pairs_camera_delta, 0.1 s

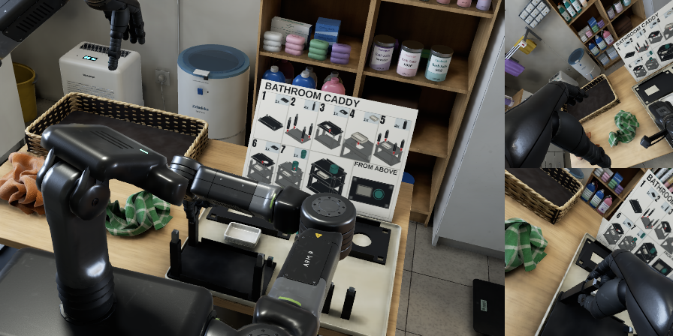R -132 107 1330, -10 78 62, 33 -56 76, 5, tips 15 32 124, 16 59 125, 7 45 63, -10 42 56, -22 42 51. L -233 -218 1064, -6 80 60, -23 57 -79, 96, tips 15 12 123, 21 -106 124, 4 -106 125, -13 -107 122, -28 -104 102. Base. Camera 996, 6 -80 -59

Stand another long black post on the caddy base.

R: position x=+0 y=+1 z=+0 grip=-5 thumb thumb_x=+1 thumb_y=+10 thumb_z=-3 index index_x=+2 index_y=-11 index_z=-4 ring ring_x=+0 ring_y=+0 ring_z=+0 little little_x=+0 little_y=+0 little_z=+0 | L: position x=+0 y=+0 z=+0 | base forward=+0 left=+0 turn_left=+0.0
